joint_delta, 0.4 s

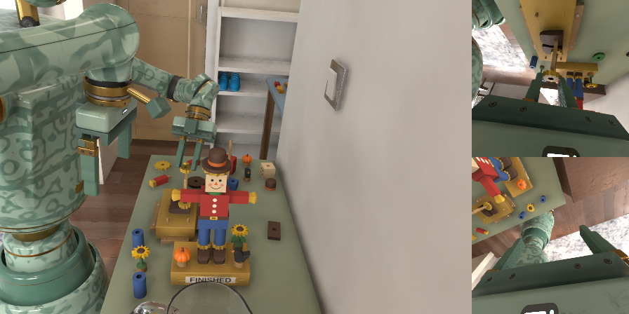R joints 140 58 -105 126 -98 118 -154, 361 -243 325, -9 0 -100, 0 -100 0, 110. L joints 61 42 -54 120 113 -91 -3, 416 67 164, -6 -62 -78, 100 -10 0, 31. Torso joints 269. Base. Camera 604 -717 635, -7 88 -48, 99 12 8

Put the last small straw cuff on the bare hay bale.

L453497497486452525456494 B500500500
